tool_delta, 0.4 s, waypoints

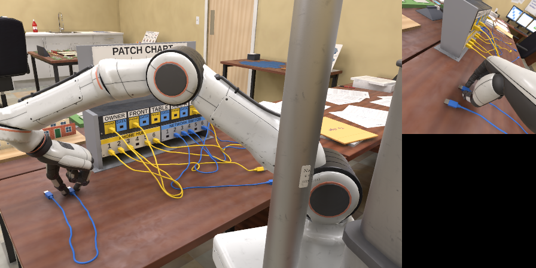R -375 487 805, -13 98 14, 73 0 68, 3, tips 21 50 175, 23 84 177, 9 65 89, -14 62 79, -33 59 72. Base. Camera 508, 1 36 93, 100 -2 0

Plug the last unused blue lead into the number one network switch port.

R504500477500500500518t500487501i499511501m500499506r500496509l503497508 B500500500
